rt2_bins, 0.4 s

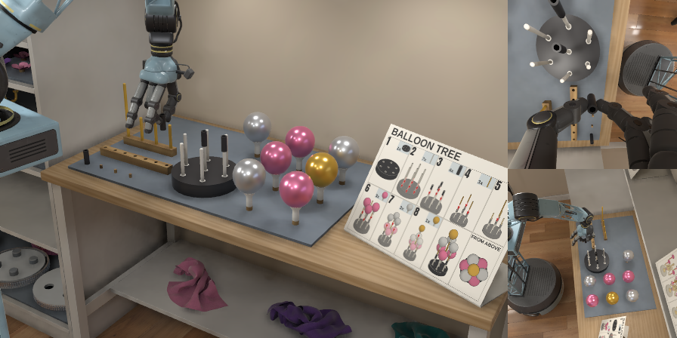R 618 81 221, -7 -1 -100, -98 -18 8, 10, tips 0 -19 175, 30 95 176, 0 15 177, -30 103 173. Camera -535 -1323 910, 67 61 -43, 68 -74 0

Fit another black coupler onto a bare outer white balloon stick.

0 139 91 141 128 128 128 255 128 128 128 128 128 128 128 128 128 128 127 129
